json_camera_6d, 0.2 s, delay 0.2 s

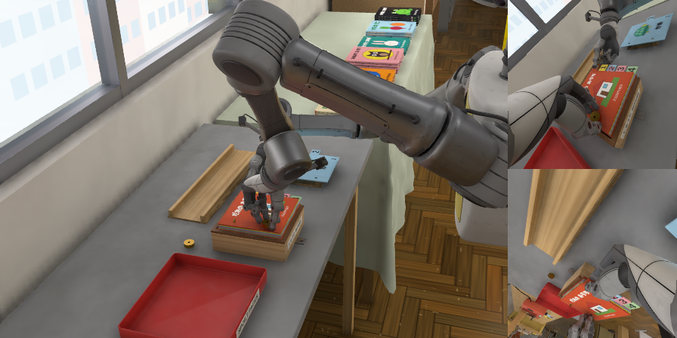R -12 48 1499, -33 50 -80, 7 86 51, 0, tips 18 46 133, 18 58 135, 7 49 68, -11 47 60. L 30 113 1332, 6 88 47, 56 36 -74, 24, tips 15 -30 134, 26 -69 136, 7 -71 135, -11 -43 71. Base. Camera 816, -5 -88 -47
{"right": {"position": [-0.012, 0.048, 1.499], "rotation": [-0.941, -0.111, 0.319, 0.070, 0.860, 0.505], "gripper": 0.000, "thumb": [0.018, 0.046, 0.133], "index": [0.018, 0.058, 0.135], "middle": [0.007, 0.049, 0.068], "ring": [-0.011, 0.047, 0.060]}, "left": {"position": [0.030, 0.113, 1.332], "rotation": [0.823, -0.310, 0.476, 0.565, 0.362, -0.742], "gripper": 0.024, "thumb": [0.015, -0.030, 0.134], "index": [0.026, -0.069, 0.136], "middle": [0.007, -0.071, 0.135], "ring": [-0.011, -0.043, 0.071]}, "base": [0.000, 0.000, 0.000]}

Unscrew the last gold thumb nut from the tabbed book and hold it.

{"right": {"position": [-0.012, 0.047, 1.499], "rotation": [-0.941, -0.111, 0.319, 0.070, 0.861, 0.504], "gripper": 0.000, "thumb": [0.020, 0.080, 0.115], "index": [0.026, 0.022, 0.112], "middle": [0.007, 0.048, 0.068], "ring": [-0.011, 0.047, 0.060]}, "left": {"position": [0.030, 0.114, 1.332], "rotation": [0.823, -0.310, 0.476, 0.565, 0.362, -0.741], "gripper": 0.013, "thumb": [0.016, -0.039, 0.132], "index": [0.025, -0.063, 0.134], "middle": [0.007, -0.066, 0.134], "ring": [-0.011, -0.043, 0.069]}, "base": [0.000, 0.000, 0.000]}
